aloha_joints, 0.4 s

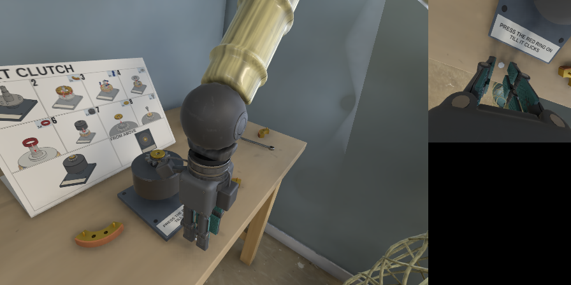R joints 124 21 28 102 -57 -44 -91, 750 -163 42, 0 -1 -100, -66 -75 1, 27. Torso joints 668. Camera 804 76 375, -20 -84 -50, -98 18 10
[2.157, 0.373, 0.494, 1.775, -0.993, -0.760, -1.586, 0.24, 0.668]

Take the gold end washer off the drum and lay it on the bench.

[2.235, 0.373, 0.459, 1.761, -0.888, -0.794, -1.404, 0.39, 0.668]
